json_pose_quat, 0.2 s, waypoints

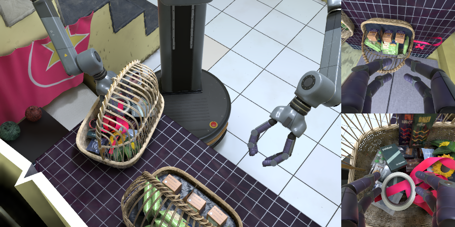R 391 -306 806, 19 38 -91, 89 -45 0, 86, tips 22 -52 176, 22 52 176, -22 54 176, -22 -54 176. L 841 162 1106, 45 -58 -68, 70 70 -13, 30, tips 22 25 176, 22 -24 176, -22 -25 176, -22 25 176. Camera 1405 -150 2202, -56 3 -83, 7 100 -1
{"right": {"position": [0.391, -0.306, 0.806], "rotation": [0.114, -0.831, -0.514, -0.182], "gripper": 0.086, "thumb": [0.022, -0.052, 0.176], "index": [0.022, 0.052, 0.176], "middle": [-0.022, 0.054, 0.176], "ring": [-0.022, -0.054, 0.176]}, "left": {"position": [0.841, 0.162, 1.106], "rotation": [0.344, 0.328, 0.855, -0.207], "gripper": 0.030, "thumb": [0.022, 0.025, 0.176], "index": [0.022, -0.024, 0.176], "middle": [-0.022, -0.025, 0.176], "ring": [-0.022, 0.025, 0.176]}}

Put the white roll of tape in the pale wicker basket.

{"right": {"gripper": 0.097, "thumb": [0.022, -0.061, 0.176], "index": [0.022, 0.061, 0.176], "middle": [-0.022, 0.037, 0.175], "ring": [-0.022, -0.037, 0.175]}, "left": {"thumb": [0.022, 0.024, 0.176]}}
